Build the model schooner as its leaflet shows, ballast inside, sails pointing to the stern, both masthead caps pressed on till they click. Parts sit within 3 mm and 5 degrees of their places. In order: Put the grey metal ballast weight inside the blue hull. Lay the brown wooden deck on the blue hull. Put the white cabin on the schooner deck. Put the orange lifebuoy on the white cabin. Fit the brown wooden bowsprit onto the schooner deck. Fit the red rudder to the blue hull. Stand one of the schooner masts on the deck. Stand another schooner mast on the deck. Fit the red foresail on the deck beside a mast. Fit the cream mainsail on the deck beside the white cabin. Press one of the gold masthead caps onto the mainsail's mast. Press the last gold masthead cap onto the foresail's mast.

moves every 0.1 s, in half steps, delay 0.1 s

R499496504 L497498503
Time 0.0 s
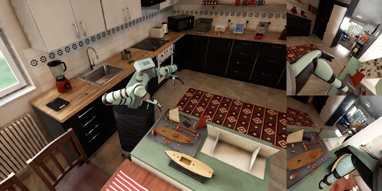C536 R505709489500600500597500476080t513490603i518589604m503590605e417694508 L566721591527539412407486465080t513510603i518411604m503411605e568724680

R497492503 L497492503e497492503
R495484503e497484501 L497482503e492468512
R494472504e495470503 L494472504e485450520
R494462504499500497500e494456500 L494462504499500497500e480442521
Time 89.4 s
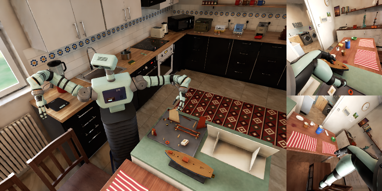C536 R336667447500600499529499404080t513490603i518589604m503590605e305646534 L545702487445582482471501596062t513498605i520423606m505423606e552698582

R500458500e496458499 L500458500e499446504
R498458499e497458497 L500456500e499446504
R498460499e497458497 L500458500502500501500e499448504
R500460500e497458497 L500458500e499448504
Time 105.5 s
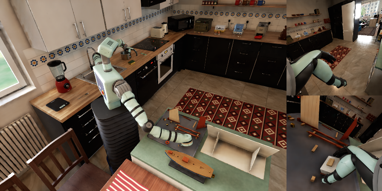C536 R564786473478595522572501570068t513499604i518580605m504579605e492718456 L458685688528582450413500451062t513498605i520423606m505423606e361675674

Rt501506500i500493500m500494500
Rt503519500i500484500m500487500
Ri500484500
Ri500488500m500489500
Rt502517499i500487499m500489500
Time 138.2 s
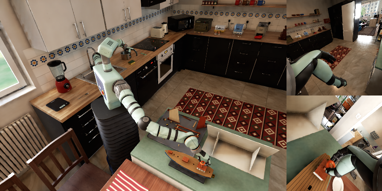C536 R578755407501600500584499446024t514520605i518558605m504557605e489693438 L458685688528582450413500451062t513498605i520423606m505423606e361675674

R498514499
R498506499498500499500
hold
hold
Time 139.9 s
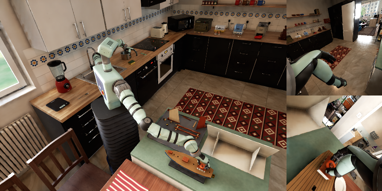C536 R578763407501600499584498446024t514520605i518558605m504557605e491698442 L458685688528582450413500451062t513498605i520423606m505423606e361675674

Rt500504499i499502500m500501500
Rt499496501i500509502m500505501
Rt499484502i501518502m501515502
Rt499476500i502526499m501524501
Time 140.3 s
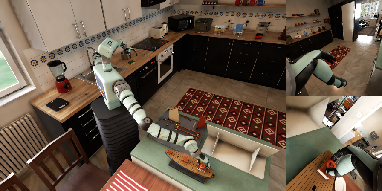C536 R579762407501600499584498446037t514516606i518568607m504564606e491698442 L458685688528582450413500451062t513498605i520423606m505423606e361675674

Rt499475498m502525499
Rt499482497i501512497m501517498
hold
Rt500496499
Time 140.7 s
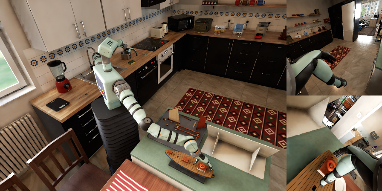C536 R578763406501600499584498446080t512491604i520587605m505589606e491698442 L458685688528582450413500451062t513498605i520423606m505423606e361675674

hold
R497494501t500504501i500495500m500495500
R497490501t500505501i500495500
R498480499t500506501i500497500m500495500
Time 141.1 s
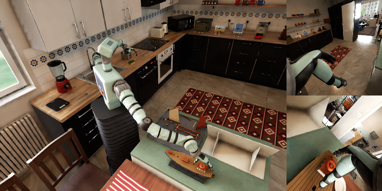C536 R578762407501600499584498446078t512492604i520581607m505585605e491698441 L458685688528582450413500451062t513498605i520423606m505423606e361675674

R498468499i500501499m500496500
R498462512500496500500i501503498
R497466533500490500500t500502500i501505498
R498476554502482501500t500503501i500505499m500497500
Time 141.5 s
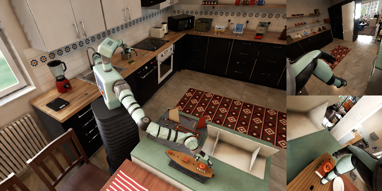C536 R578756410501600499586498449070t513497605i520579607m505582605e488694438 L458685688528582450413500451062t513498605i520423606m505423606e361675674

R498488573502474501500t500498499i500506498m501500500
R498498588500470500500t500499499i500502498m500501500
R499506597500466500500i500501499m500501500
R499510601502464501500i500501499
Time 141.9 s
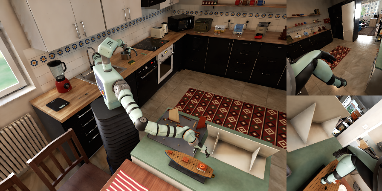C536 R578755428502600498595498469071t513497605i519580607m505582605e484692435 L458685688528582450413500451062t513498605i520423606m505423606e361675674

R498512605502464501500i501503498
R498514605502462501500i501503498
R499514603502462501500t500504501i500506498m500499500
R499514603502464501500t500512502i500502500m500494500
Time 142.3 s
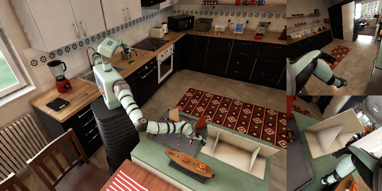C536 R578759451501600499600499497070t513498604i520580607m505581605e485695437 L458685688528582450413500451062t513498605i520423606m505423606e361675674

R498514605502464501500t500499500i500503498m500501500
R499514603502464501500m500502500
R499514603502464501500t500494499i500501499
R499512603502462501500
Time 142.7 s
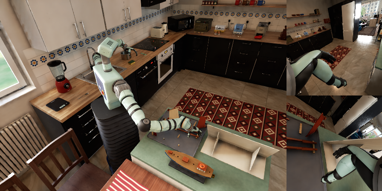C536 R578762473501600500597499524071t513498605i520582605m505581605e489700441 L458685688528582450413500451062t513498605i520423606m505423606e361675674

R497514602500464500500
R498514601500464500500
R498512601502464501500
R497512602502464501500
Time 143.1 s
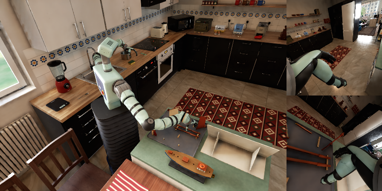C536 R578766496501600500587500550071t513497605i520582606m505581605e496706449 L458685688528582450413500451062t513498605i520423606m505423606e361675674

R497514602502464501500
R498514601500464500500
R499514601500464500500
R499514597502466501500
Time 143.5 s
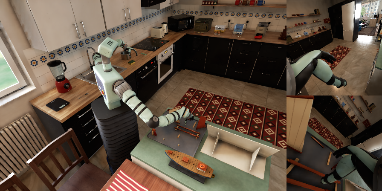C536 R578770519500600499570500572071t513497605i520582606m505581605e503712462 L458685689528582450413500451062t513498605i520423606m505423606e361675674

R498514588502470501500
R497516577500472500500
R497518564500476500500
R497522546500484500500
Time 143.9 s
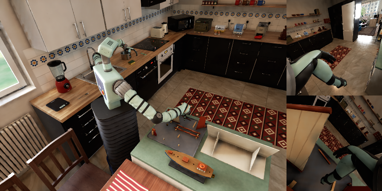C536 R578774537500600500553501585071t513497605i520582606m505581605e509716475 L458685689528582450413500451062t513498605i520423606m505423606e361675674

R498528525501492498500
R499524508
R498516499
R499508497500500500500
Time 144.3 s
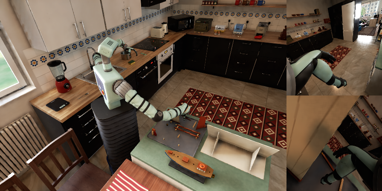C536 R578780540500600500550500587071t513497605i520582606m505581605e509718480 L458685689528582450413500451062t513498605i520423606m505423606e361675674

hold
hold
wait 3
R497498497
hold
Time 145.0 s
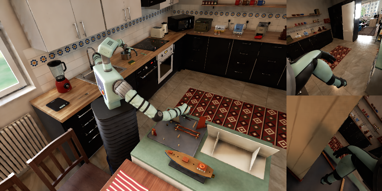C536 R578781540500600500549500587071t513497605i520582606m505581605e509718480 L458685689528582450413500451062t513498605i520423606m505423606e361675674

hold
R499496497
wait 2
R498504499502502501500
R496510499
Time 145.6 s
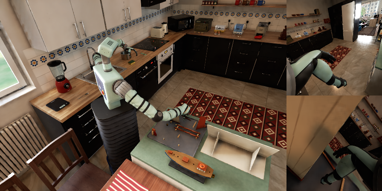C536 R578781540500600500550500587071t513497605i520582606m505581605e509719480 L458685689528582450413500451062t513498605i520423606m505423606e361675674

R496514499500502500500
R498518499
R500518500
R500516500
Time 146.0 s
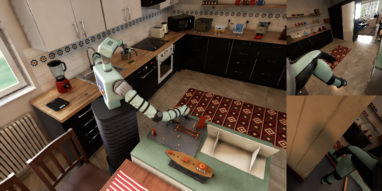C536 R577785540500600500551500586071t513497605i520582606m505581605e509720482 L458685689528582450413500451062t513498605i520423606m505423606e361675674

R499512497
R497510497
hold
R499500497
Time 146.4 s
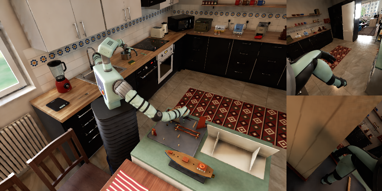C536 R577788540500600500551500586071t513497605i520582606m505581605e508721484 L458685689528582450413500451062t513498605i520423606m505423606e361675674

R497500495
R496500494
R494498492
R494496492
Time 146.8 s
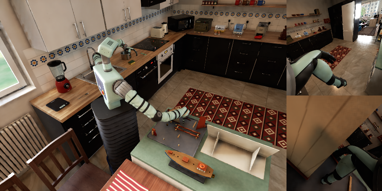C536 R577789539500600500551500586071t513497605i520582606m505581605e508721483 L458685689528582450413500451062t513498605i520423606m505423606e361675674

hold
R497498495
hold
hold
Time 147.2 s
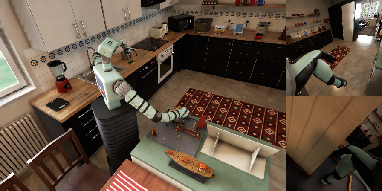C536 R576788538500600500551500586071t513497605i520582606m505581605e507721482 L458685689528582450413500451062t513498605i520423606m505423606e361675674

R498500499t500502500i500498500m500498500
Rt500508500i500493500m500492500
R500500500t500511500i500489500m500488500
R500498500500498500500t500511500i500490500m500488500
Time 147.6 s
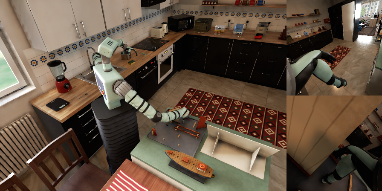C536 R576789538500600500551500586066t513500605i520579606m505579605e507721482 L458685689528582450413500451062t513498605i520423606m505423606e361675674

R500496500500496500500t500510500i500490500m500488500
R500496500t500510500i500489500m500488500
R499498502500498500500t500510500i500489500m500488500
R499498502501496498500t500510500i500488500m500494500
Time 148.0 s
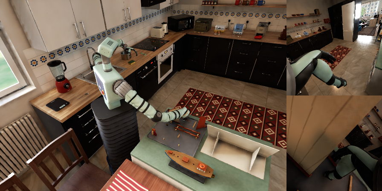C536 R576789539500600500549500587034t513515605i520563606m505561606e508721483 L458685689528582450413500451062t513498605i520423606m505423606e361675674

R502496501501496498500t500509500i500493500m500494500
R500496500500498500500t500504500i500495500
R500498500500498500500t500501499i500497499m500498499
R500498500500496500500t500507498i500495498m500496498
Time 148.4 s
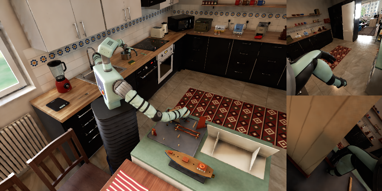C536 R577789539500600500547500588018t513523605i520554606m505554606e508721484 L458685689528582450413500451062t513498605i520423606m505423606e361675674

R500496500500496500500t500502500i501500500m500499500
R500498500i500501501m500500501
R499498502500498500500i500502501
R499498502500496500500
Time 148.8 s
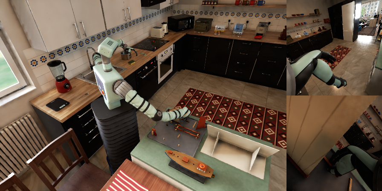C536 R577789540500600500545500589014t513526604i520553606m505553605e509721485 L458685689528582450413500451062t513498605i520423606m505423606e361675674

hold
R500496500500496500500
R500496500
R500496500500498500500
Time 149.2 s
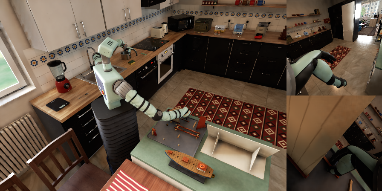C536 R577789540500600500542500591015t513525605i520553606m505553606e509721486 L458685689528582450413500451062t513498605i520423606m505423606e361675674

R500498500
hold
hold
hold
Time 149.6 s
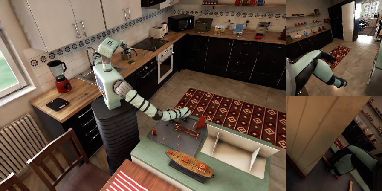C536 R578789541500600500542500591015t513525605i520553606m505553606e509721487 L458685689528582450413500451062t513498605i520423606m505423606e361675674

hold
hold
hold
R494496498502510501500
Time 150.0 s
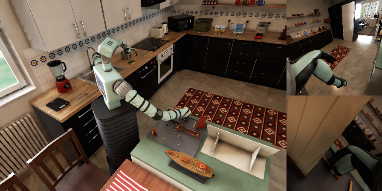C536 R578789541500600500542500591015t513525605i520553606m505553606e509721487 L458685689528582450413500451062t513498605i520423606m505423606e361675674

R490496499502518501500
R491498497500518500500
R492500497500516500500
R496500499502510501500
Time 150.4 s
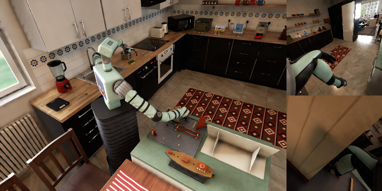C536 R576789541500600500551500586015t513525605i520553606m505553606e508722483 L458685689528582450413500451062t513498605i520423606m505423606e361675674

R499502497
R499502497
hold
hold
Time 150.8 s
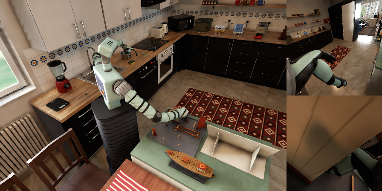C536 R576789541499600501555500584015t513525605i520553606m505553605e507722483 L458685689528582450413500451062t513498605i520423606m505423606e361675674

Rt500506500i500494500m500495500
hold
Rt500507500i500493500m500494500
Rt500507499i500493499m500494499
Rt500507499i500494499m500494499
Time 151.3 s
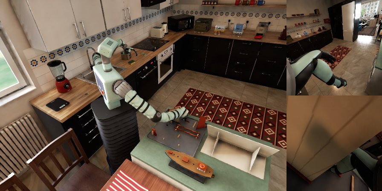C536 R576789540499600501555500584006t513529605i520548606m505548606e507722483 L457685689528582450413500451062t513498605i520423606m505423606e361675674

Rt500507498i499497499m500498499
Rt501513496i498495498m500496498
Rt502519493i498493497m499494496
Rt502519492i498492496
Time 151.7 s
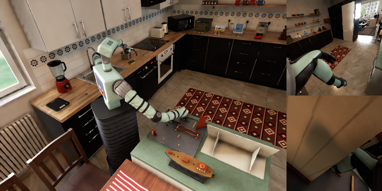C536 R576789540499600501555500584003t513530605i520545606m506546606e507722483 L457685689528582450413500451062t513498605i520423606m505423606e361675674

Rt502520493i498491497m499492496
Rt502519493
Ri498490496
hold
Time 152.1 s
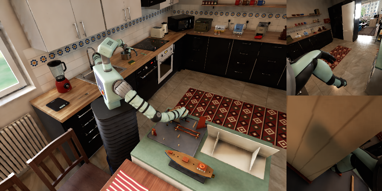C536 R576789540499600501555500584002t513531605i520545606m505546605e507722483 L457685689528582450413500451062t513498605i520423606m505423606e361675674

R499498497
R499492496
R500482494
R499468489
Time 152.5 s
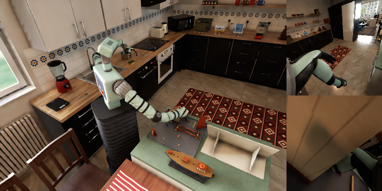C536 R576789540499600501555500584001t512531605i521544606m505546606e507721482 L458685689528582450413500451062t513498605i520423606m505423606e361675674

R499456483
R500446475502500501500
R500440464506500502500
R497436448508500503500
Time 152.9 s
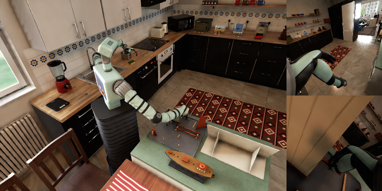C536 R576779536499600502555499584001t512531605i521544605m505546606e507717473 L458685689528582450413500451062t513498605i520423606m505423606e361675674

R488432435510500501500t504519492m499490495
R479430425514500503500
R468434419513500505500
R458442418513500505500
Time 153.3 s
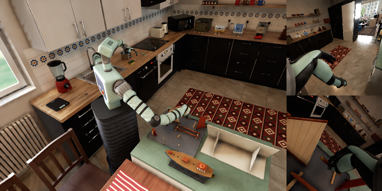C536 R573764522498599510555493583001t513531605i521545606m505546606e501710456 L458685689528582450413500451062t513498605i520423606m505423606e361675674

R451448420513502505500
R445454418511502504500
R442460417507500504500
R441462419505500504500
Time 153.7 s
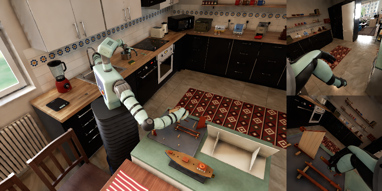C536 R563755507497598517556488582001t513531605i521545606m505546606e491703444 L458685688528582450413500451062t513498605i520423606m505423606e361675674

R439468418
R435476417500502500500
R433482416496502499500
R433488416494502500500
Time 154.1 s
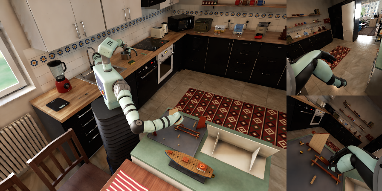C536 R548747487497598519557487581001t513531605i521545606m505546606e471692430 L458685688528582450413500451062t513498605i520423606m505423606e361675674

R433496418492502499500
R432506420488500498500
R432516420486500497500
R433526424488502498500t504519493i496490496
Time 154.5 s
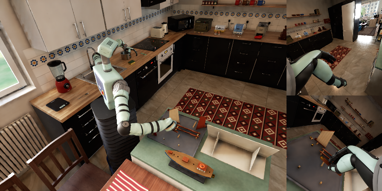C536 R535747471498599513558491581001t513531605i522545606m505546606e457690426 L457685688528582450413500451062t513498605i520423606m505423606e361675674

R433536431488502498500
R436542438488502498500
R448542448489502501500
R459542459491500501500
